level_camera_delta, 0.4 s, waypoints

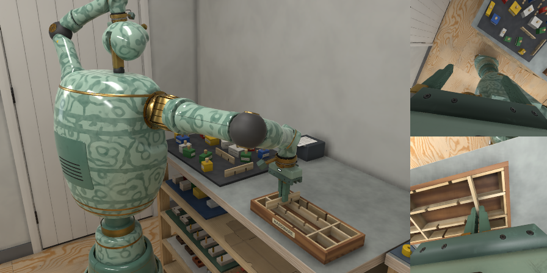R 255 617 1088, 1 100 -1, -51 1 86, 5. L -338 195 1573, 6 100 7, 77 0 -63, 110. Base. Camera 680, 0 34 94, 100 1 0

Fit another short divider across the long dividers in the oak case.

R500511500499500501495 L500500500 B500500500
